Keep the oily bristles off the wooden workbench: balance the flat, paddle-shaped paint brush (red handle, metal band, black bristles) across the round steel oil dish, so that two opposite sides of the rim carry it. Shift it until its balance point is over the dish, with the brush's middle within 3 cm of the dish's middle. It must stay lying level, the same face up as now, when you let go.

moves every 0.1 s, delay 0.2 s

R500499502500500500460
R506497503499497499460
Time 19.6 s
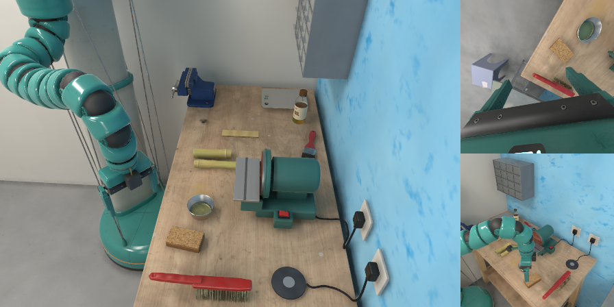C542 R440671398500600500575500566110e398610434

R516495506498491499460
R525494510497486499500
R530493512496483498460
R532493514496482498460
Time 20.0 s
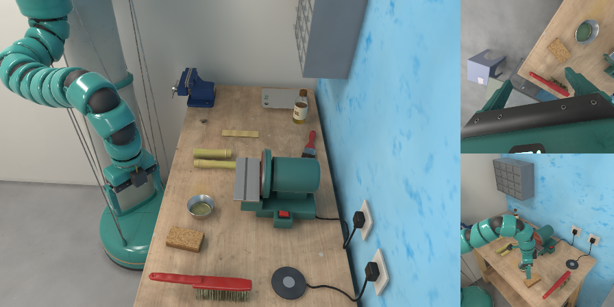C542 R444670399501600499569500572095e400609434

R532493515495482498460
R532493516495482498460
R532492516496481497471
R532492517496481498500
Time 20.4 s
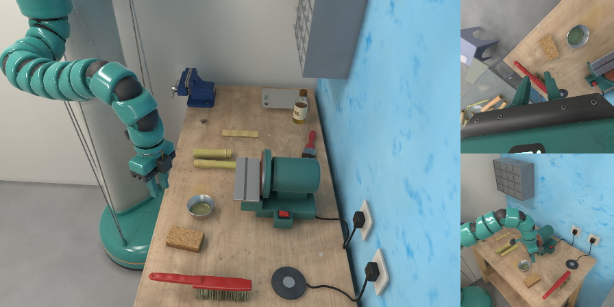C542 R458667405505600493548504588018e407607439

R531492518495482498500
R531492519495482498500
R531492520495482498500
R531493521495482498500
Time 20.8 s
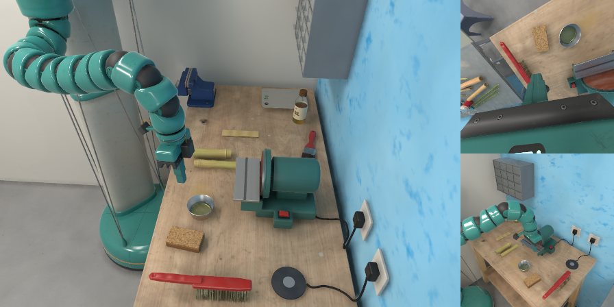C542 R471664412510599489522508597000e415605443

R531493522495481498500
R530492523495481498500
R530492523495482498500
R530492524495482498500
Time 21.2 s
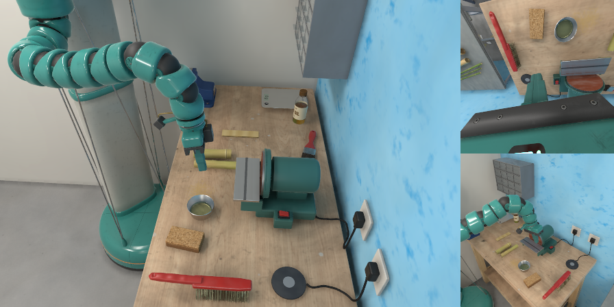C542 R484661420516598486495515599000e422603449

R530492525494482498500
R529492526494482498500
R528492527494482498500
R527491528494482498500
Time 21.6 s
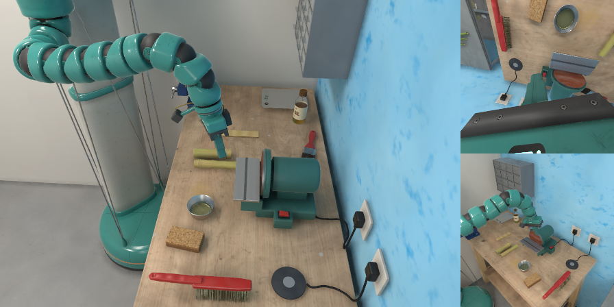C542 R497659430523596484470523593000e429601455

R527491528494482498500
R527492529494482498500
R526493530494482498500
R526492531494482497500
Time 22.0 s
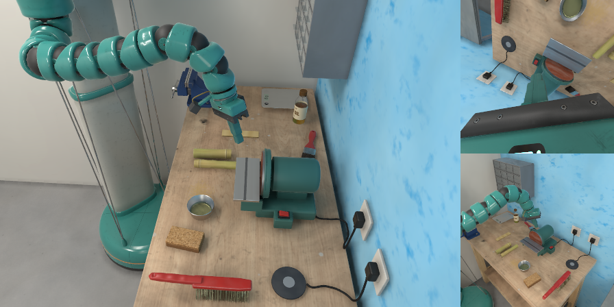C542 R509655441530594483447531579000e435601462

R525492532493482497500
R525493533493483498500
R525493534493483498500
R523493533493482498500
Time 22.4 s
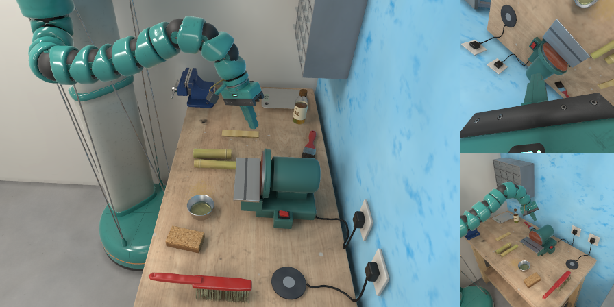C542 R520652454538591483430540559000e441604470

R522491535493482497500
R522491536493483497500
R521492537493483497500
R520492538493482497500
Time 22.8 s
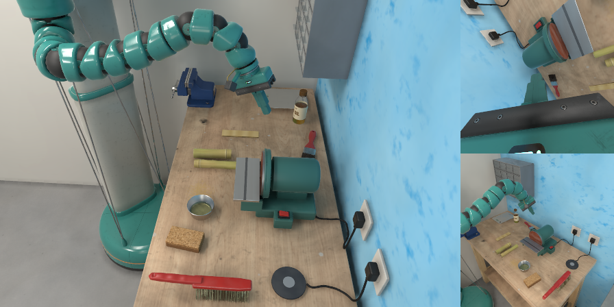C542 R530649468544588484419547534000e446603478

R520492539493482497500
R519492539492483497500
R518492540492483497500
R516492540492483497500
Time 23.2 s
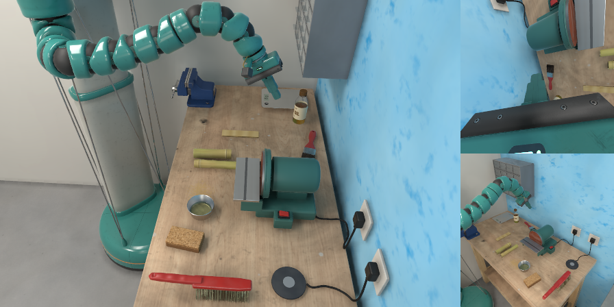C542 R538646483551585488415552507000e451602486

R516491540492483496500
R515492541492483496500
R513492542492483496500
R513492543492484496500
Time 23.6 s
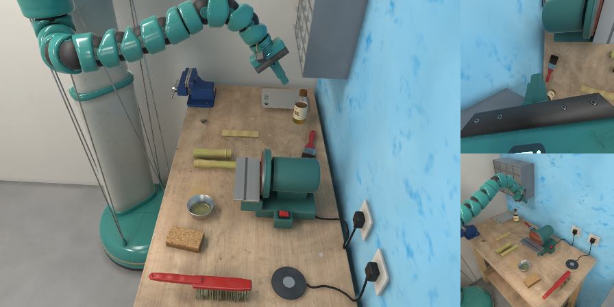C542 R546643500558581492419556479000e454600495

R512492544492484495500
R511492543492484495500
R509492541492485496500
R507493534493487496500
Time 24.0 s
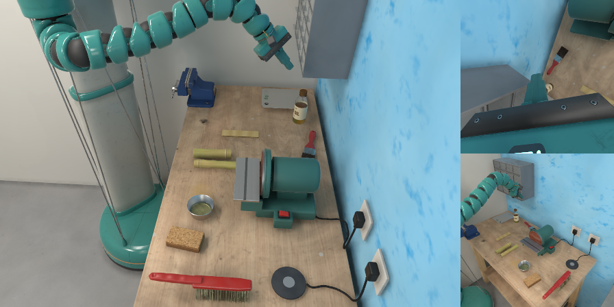C542 R551640518564577497431556454000e457600504

R504494527495490497500
R502496517497494498500
R501498509
R500499503500499499500
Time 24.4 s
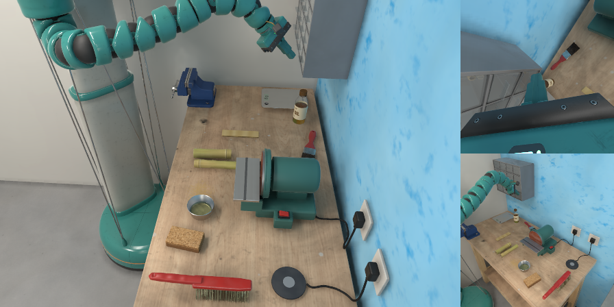C542 R554637531568574501443554438000e459599511

Re513565531
Re518579546
hold
hold
